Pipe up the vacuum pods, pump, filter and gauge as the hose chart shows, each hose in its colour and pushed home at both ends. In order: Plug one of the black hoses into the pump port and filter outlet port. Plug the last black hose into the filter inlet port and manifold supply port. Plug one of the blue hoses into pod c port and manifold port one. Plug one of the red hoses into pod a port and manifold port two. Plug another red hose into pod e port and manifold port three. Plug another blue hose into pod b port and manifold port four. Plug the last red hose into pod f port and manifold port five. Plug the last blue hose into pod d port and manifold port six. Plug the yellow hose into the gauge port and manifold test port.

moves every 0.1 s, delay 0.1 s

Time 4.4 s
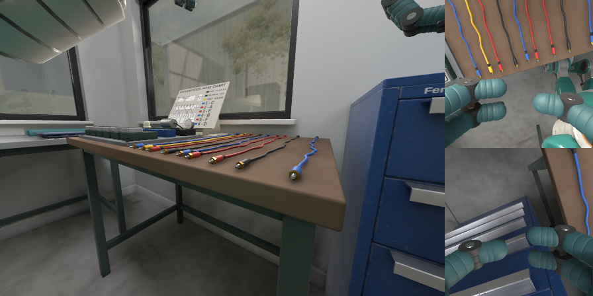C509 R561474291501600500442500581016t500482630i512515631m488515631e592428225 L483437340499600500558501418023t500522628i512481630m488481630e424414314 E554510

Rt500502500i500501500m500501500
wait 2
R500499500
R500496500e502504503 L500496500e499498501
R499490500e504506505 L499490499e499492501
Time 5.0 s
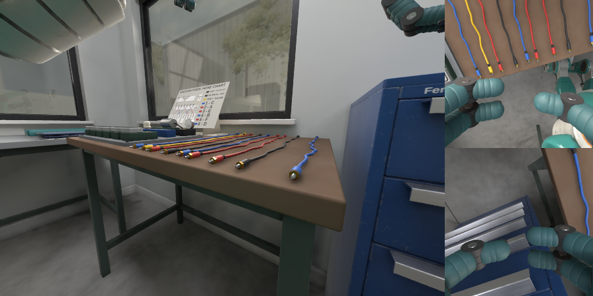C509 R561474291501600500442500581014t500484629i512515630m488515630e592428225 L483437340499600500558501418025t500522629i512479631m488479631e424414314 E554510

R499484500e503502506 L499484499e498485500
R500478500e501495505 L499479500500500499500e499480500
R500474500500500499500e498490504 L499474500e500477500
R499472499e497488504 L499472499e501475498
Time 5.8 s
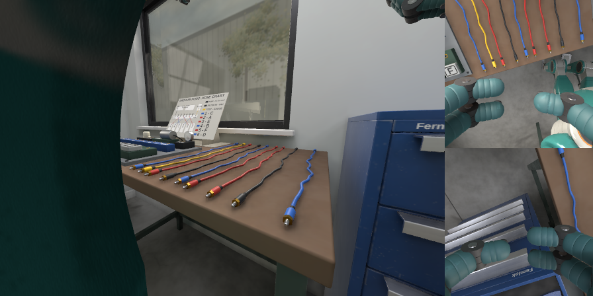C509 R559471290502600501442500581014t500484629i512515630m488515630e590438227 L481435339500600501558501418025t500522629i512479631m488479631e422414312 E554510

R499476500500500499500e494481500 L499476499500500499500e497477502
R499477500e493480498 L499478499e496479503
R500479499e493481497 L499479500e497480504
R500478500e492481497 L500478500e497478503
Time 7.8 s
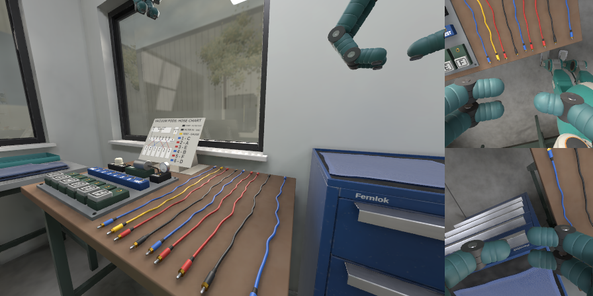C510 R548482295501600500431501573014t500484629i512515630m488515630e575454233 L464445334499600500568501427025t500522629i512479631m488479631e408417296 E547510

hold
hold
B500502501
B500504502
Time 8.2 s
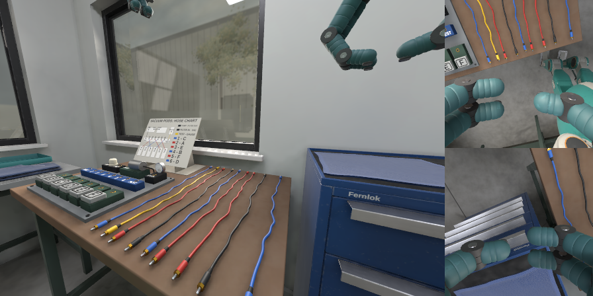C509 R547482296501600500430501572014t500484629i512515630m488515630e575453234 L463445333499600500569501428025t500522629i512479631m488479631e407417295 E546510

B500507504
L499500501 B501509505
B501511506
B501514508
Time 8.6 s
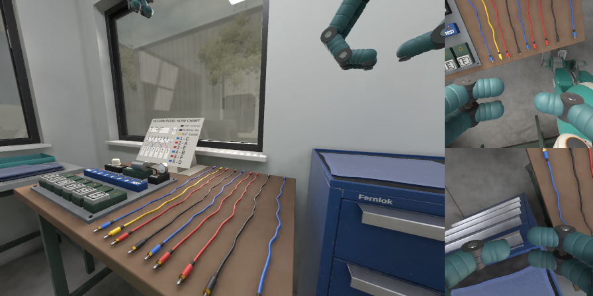C509 R547482296501600500430501572014t500484629i512515630m488515630e575453233 L463445333499600500569501428025t500522629i512479631m488479631e407417295 E546510

B501517509
B501519510
B501521511
B501523513
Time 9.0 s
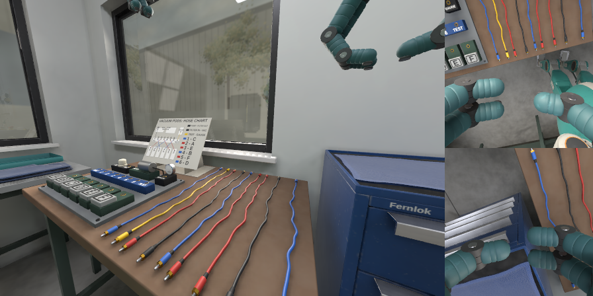C509 R547482296501600500430501572014t500484629i512515630m488515630e576453232 L463445333499600500569501428025t500522629i512479631m488479631e408417295 E546510

B501525514
B501527515
B501529516
B501530517
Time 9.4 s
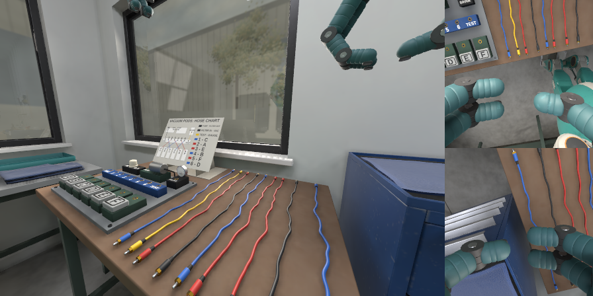C509 R547482296501600500430501572014t500484629i512515630m488515630e576453232 L463445333499600500569501428025t500522629i512479631m488479631e408417294 E546510

B502532517
B502534518
B502535519
B501536520
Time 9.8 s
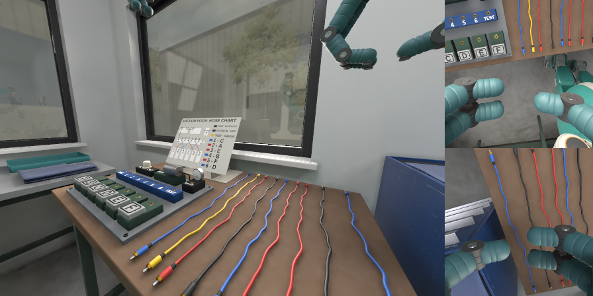C509 R547482296501600500430501572014t500484629i512515630m488515630e576453232 L463445333499600500569501428025t500522629i512479631m488479631e409417294 E546510

B501537521
B501538521
B502539522
B502540522
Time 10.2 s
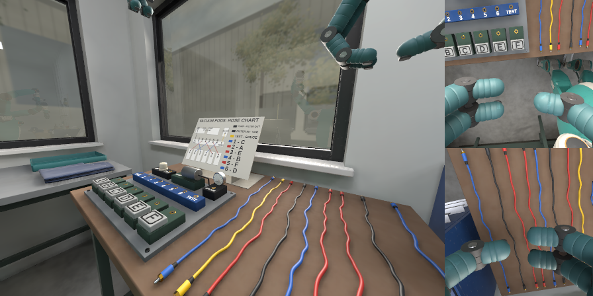C509 R547482296501600500430501572014t500484629i512515630m488515630e576453232 L463445333499600500569501428025t500522629i512479631m488479631e409417294 E546510

B502540522
B502540522
B502541522
B501541522
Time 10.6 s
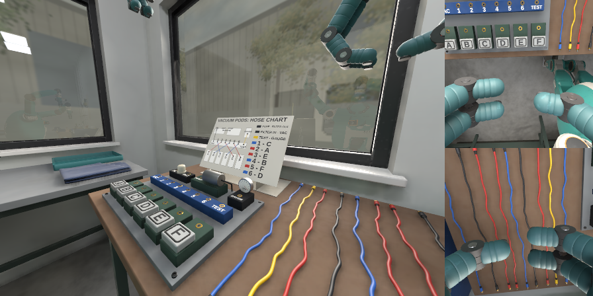C509 R547482296501600500430501572014t500484629i512515630m488515630e576453231 L463445333499600500569501428025t500522629i512479631m488479631e409417294 E546510

B501540522
B502540522
B502539522
R500500500 B501538522
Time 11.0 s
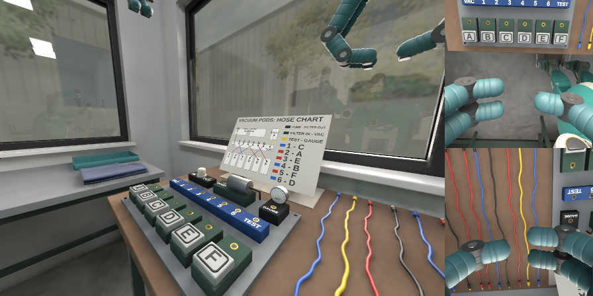C509 R547482296501600500430501572014t500484629i512515630m488515630e576453231 L463445333499600500569500428025t500522629i512479631m488479631e409417294 E546510

B501538521
B502537520
B502536519
B502535519
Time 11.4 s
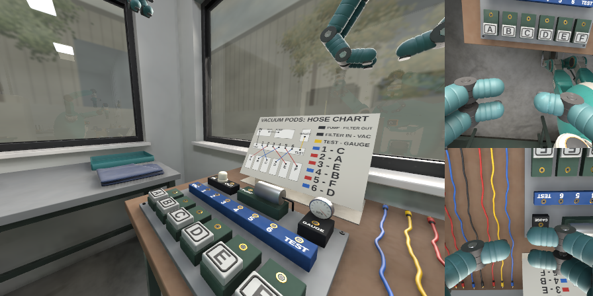C509 R547482296501600500430501572014t500484629i512515630m488515630e576453232 L463445333500600500569500428025t500522629i512479631m488479631e409417294 E546510

B501534519
B501532518
B501530516
B502528515
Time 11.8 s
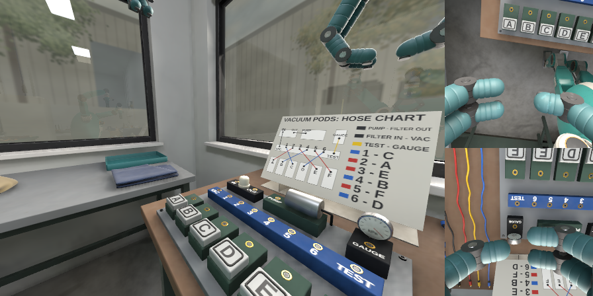C510 R547482296501600500430501572014t500484629i512515630m488515630e576453232 L463445333499600500569500428025t500522629i512479631m488479631e409417294 E546510

B502526515
B501524514
B501522512
B501521511
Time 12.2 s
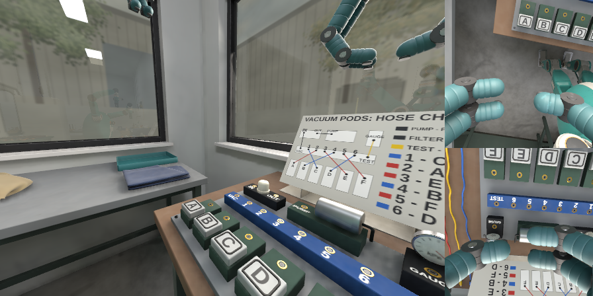C510 R547482296501600500430501572014t500484629i512515630m488515630e576453232 L463445333499600500569500428025t500522629i512479631m488479631e408417294 E546510

B501518510
B501516509
B501513507
B500511506
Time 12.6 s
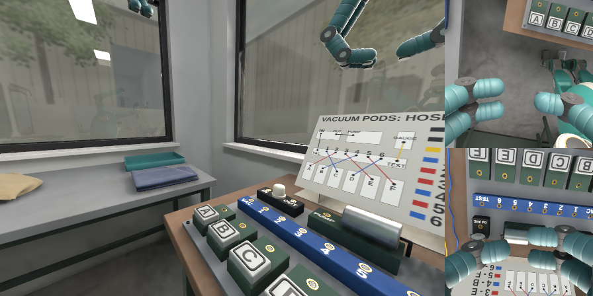C510 R547482296501600500430501572014t500484629i512515630m488515630e575453233 L463445333499600500569500428025t500522629i512479631m488479631e408417295 E546510

B500508505
B500506503
hold
hold
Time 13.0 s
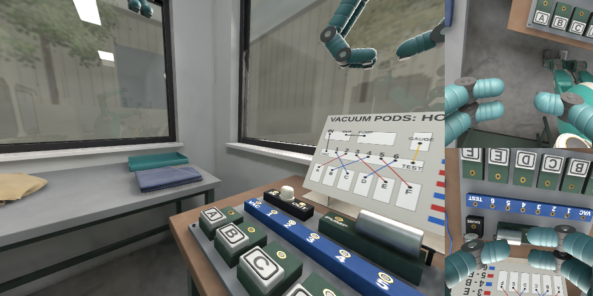C509 R547482296501600500430501572014t500484629i512515630m488515630e575453234 L463445333499600500569500428025t500522629i512479631m488479631e407417295 E546510

hold
hold
hold
hold
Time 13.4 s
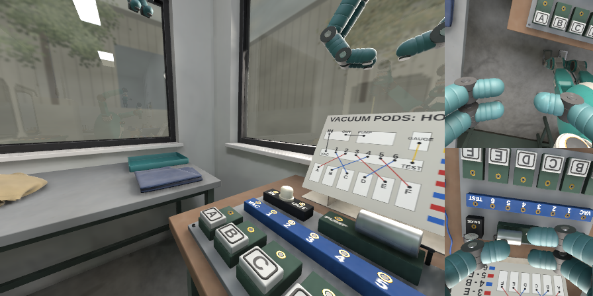C509 R547482296501600500430501572014t500484629i512515630m488515630e575453234 L463445333499600500569501428025t500522629i512479631m488479631e407417295 E546510

E495502
E474507
E442517
E408527
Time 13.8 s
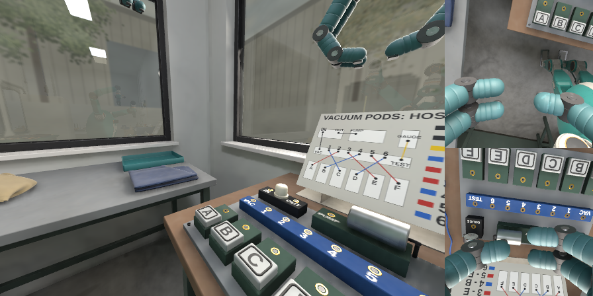C510 R543482298501600500427501568014t500484629i512515630m488515630e574453238 L457445331499600500573501432025t500522629i512479631m488479631e403417290 E543511

E384534
E375537
E383534
E407527
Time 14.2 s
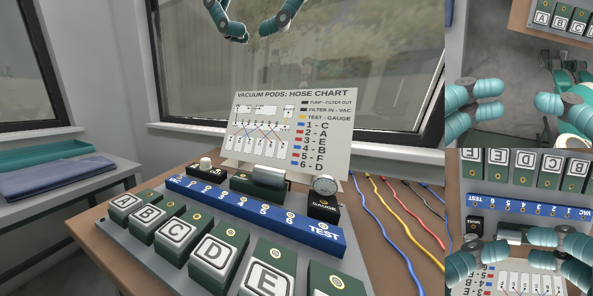C518 R505478311501600501404501526014t500484629i512515630m488515630e561450271 L414441300499600500596501473025t500522629i512479631m488479631e385414238 E515519

E442517
hold
hold
hold
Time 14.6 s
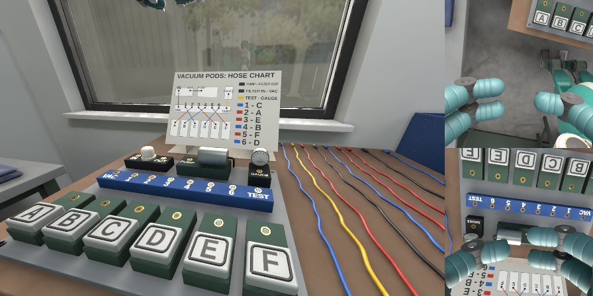C523 R484477309501600501400501501014t500484629i512515630m488515630e548448286 L398440275499600500600501499025t500522629i512479631m488479631e386412209 E500523

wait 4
R500500501
R499501503502500501500
R497501505503499503500
R496502508505499504500
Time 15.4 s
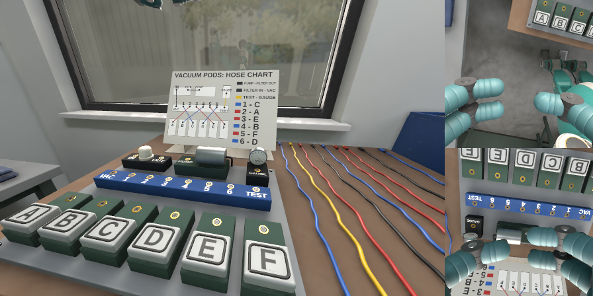C523 R483477310500600502400500500014t500484629i512515630m488515630e547448286 L398440275499600500600501500025t500522629i512479631m488479631e386412208 E500523

R494502511507499505500
R492502513508498507500
R491501516510497508500
R491500518512496509500
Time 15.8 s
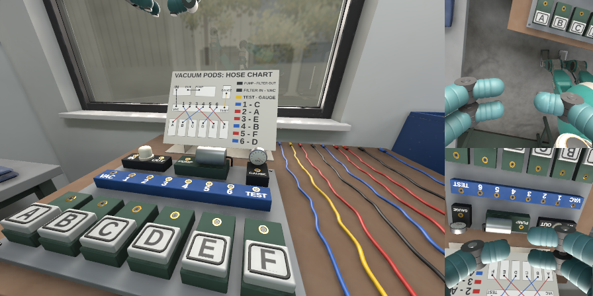C523 R480477315492599511400492497014t500484629i512515630m488515630e550449287 L398440275499600500600501500025t500522629i512479631m488479631e386412208 E500523

R489497520514495511500e515502502
R488495521516494512500e516502501
R487493522518493512500e516505501
R486489521519491512500e517507502
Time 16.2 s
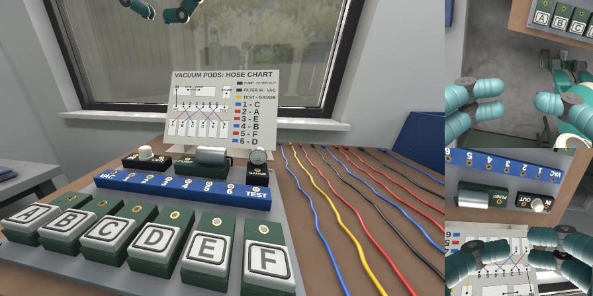C523 R475476324476593530403479487014t500484629i512515630m488515630e555451287 L398440275500600499600500500025t500522629i512479631m488479631e386412208 E500523

R486486519520490513500e519508502
R486482517523489514500e520508501
R486475512525487514500e521507499
R486474506526485513500e522509500
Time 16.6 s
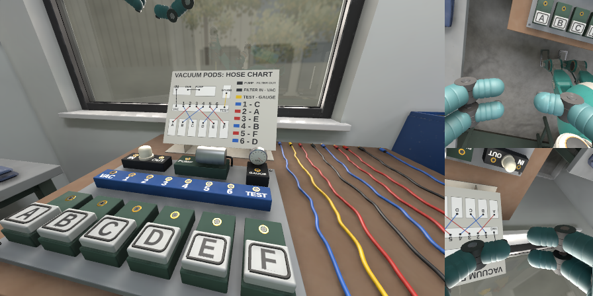C523 R468469333454573551412469465014t500484629i512515630m488515630e563454288 L398439275500600500600500500025t500522629i512479631m488479631e386412208 E500523

R487470500527484513500e522509499
R489467494528483513500e523510498
R492462486530482513500e524508496
R496464479532482512500e526510496
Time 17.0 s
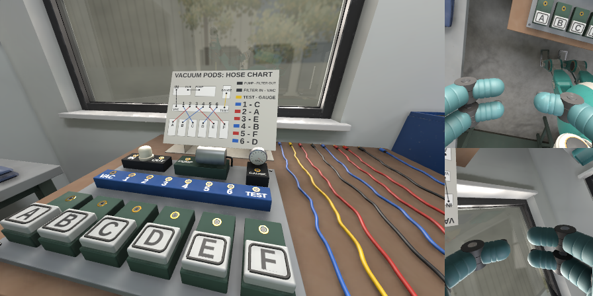C523 R462456333430540560429475434014t500484629i512515630m488515630e572457287 L398440275500600500600500500025t500522629i512479631m488479631e386412208 E500523

R501463473533482512500e527510495
R506464468533482511500e527509493
R511468465533482509500e527508491
R516473463533482507500e528507490
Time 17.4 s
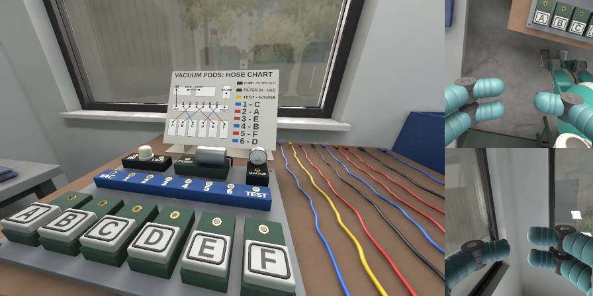C523 R462439322412500548452503412014t500484629i512515630m488515630e584460285 L398440275500600500600500500025t500522629i512479631m488479631e386412208 E500523

R521481463533483505500e528507489
R524490463532484503500e528506487
R526500463533484499500
R528514466532485494500
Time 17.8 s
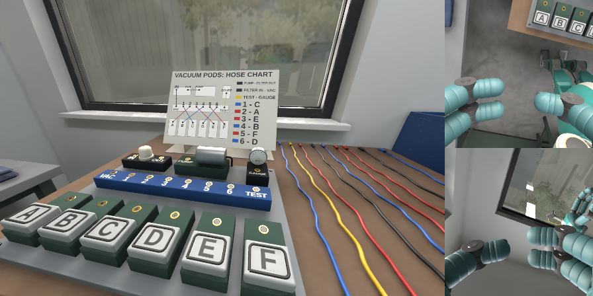C523 R470430305404477518473545415014t500484629i512515630m488515630e596463280 L398440275500600500600500500025t500522629i512479631m488479631e386412208 E500523

R529526471530486490500e527503483
R530536476528487486500e525504483
R533547482526488481500e524502482
R536554487524490478500e523499481
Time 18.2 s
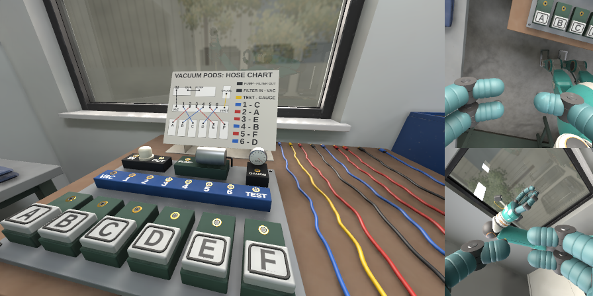C523 R482440291401490490498580441014t500484629i512515630m488515630e608464272 L398440275500600500600500500025t500522629i512479631m488479631e386412208 E500523

R539558492522491475500e521498481
R544561497519493472500e519497481
R549560503517495470500e518496481
R554558507514496469500e516495481
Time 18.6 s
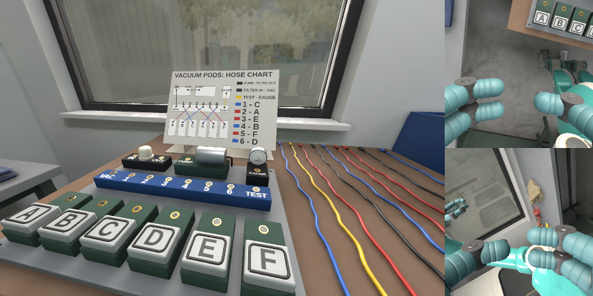C523 R499466286407531480536589471014t500484629i512515630m488515630e618464264 L398439275500600500600500500025t500522629i512479631m488479631e386412208 E500523

R558553509512497469500e514495482
R560547510510499470500e513495482
R562542510508501470500e511496484
R562533510506502471500e510494484
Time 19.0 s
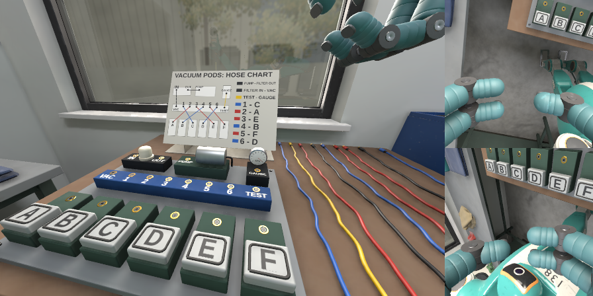C523 R524491290431571487572568488014t500484629i512515630m488515630e624462255 L398440275500600500600500500025t500522629i512479631m488479631e386412208 E500523

R561527509505503473500e508495486
R558521507504504475500e508494486
R553515505503504477500e506496489
R549510503502504480500e505497490
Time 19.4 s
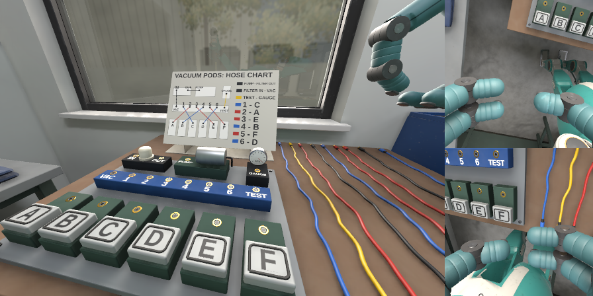C523 R552504294464593495593536488014t500484629i512515630m488515630e628460248 L398440275500600499600500500025t500522629i512479631m488479631e386412208 E500523

R542507502501504483500e504498492
R535505501501504485500e503498494
R529501501501504487500e503497494
R523501500501503490500e502498495
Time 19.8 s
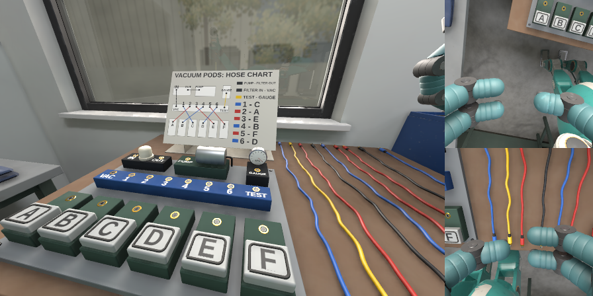C523 R571507295489599499598510483014t500484629i512515630m488515630e631459244 L398439275499600500600501500025t500522629i512479631m488479631e386412208 E500523

R515500499501502494500
R508500499500501497500
hold
R500500501500500499500
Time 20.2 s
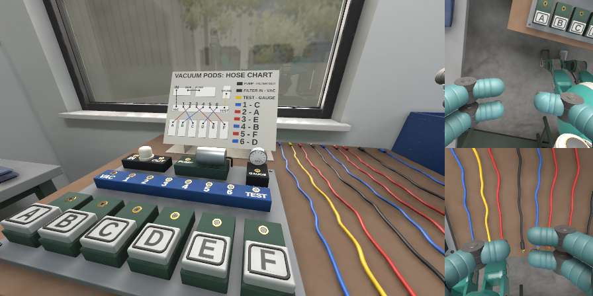C523 R579508294499600500598501479014t500484629i512515630m488515630e631458242 L398440275500600500600500500025t500522629i512479631m488479631e386412208 E500523

hold
hold
hold
hold
L498500501502499499500
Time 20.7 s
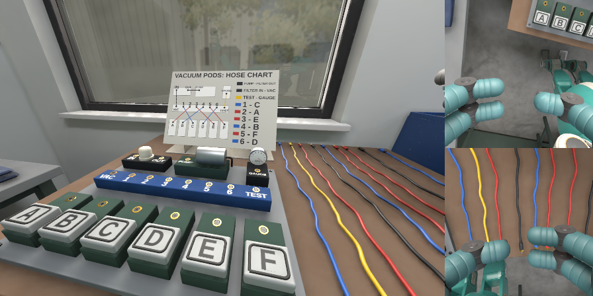C523 R579508295500600500598500479014t500484629i512515630m488515630e631458242 L398440275499600500600501500025t500522629i512479631m488479631e386412208 E500523

L496501502504497498500
L495502503505496498500
L494502504506495497500
L493503506508494495500
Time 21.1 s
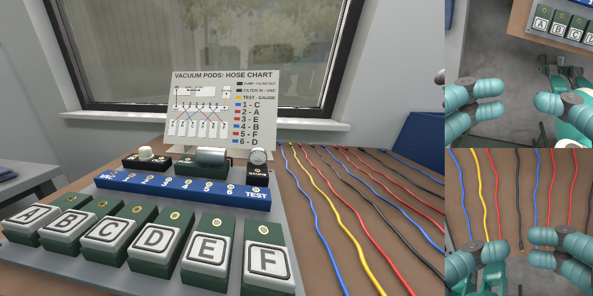C523 R579508295500600500598500479014t500484629i512515630m488515630e631458242 L397440276501600504600498503025t500522629i512479631m488479631e384414207 E500523

L493504508509493494500
L494504510510492493500
L495503512511491492500
L498503515511492491500
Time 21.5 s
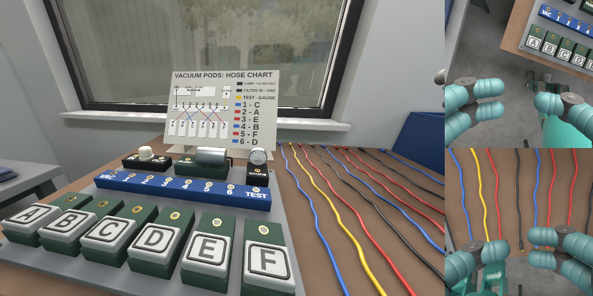C523 R579508295500600500598500479014t500484629i512515630m488515630e631458242 L394442279509598518599489513025t500522629i512479631m488479631e377421205 E500523

L501504519512492490500
L505503522512492489500e483526506
L510500525512493487500e485526510
L516498527512494486500e486527515
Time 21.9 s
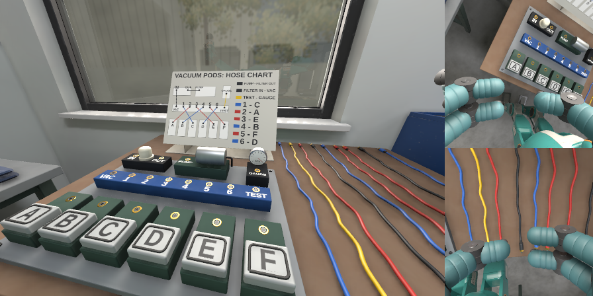C523 R579508295500600500598500479014t500484629i512515630m488515630e631458242 L395443288520591537593471521025t500522629i512479631m488479631e370431206 E500523

L523495528512496486500e488527521
L531490529512497485500e491525526
L538487529511499485500e495521532
L546484527510501485500e499518537
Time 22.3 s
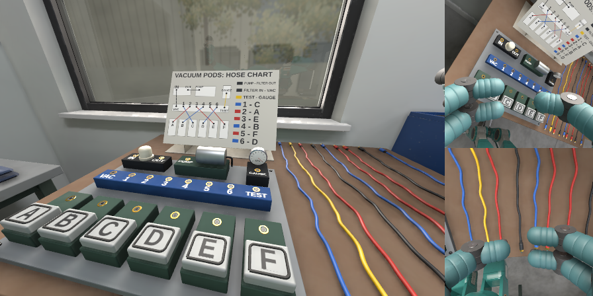C523 R579507295500600500598500479014t500484629i512515630m488515630e631458242 L405440300535577553583448520025t500522629i512479631m488479631e364442215 E500523

R500500500 L549489525506503486500e503516541
L549505525499506490500e508514545
L547525526491508497500e514512550
L543540523485510504500e520508551
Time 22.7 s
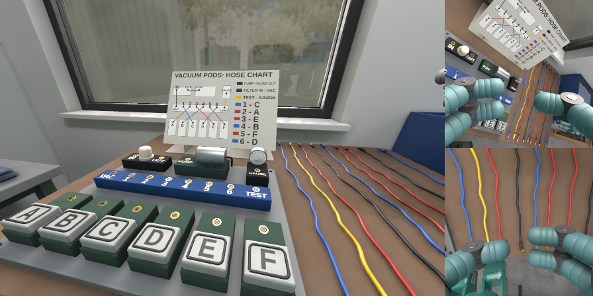C523 R579507294500600500598500479014t500484629i512515630m488515630e631458242 L426437311551565556573432512025t500522629i512479631m488479631e366450233 E500523

L541545517483511509500e524505548
L540544511484511512500e527500543
L539542507486510514500e530497540
L537537503488510516500e532494536
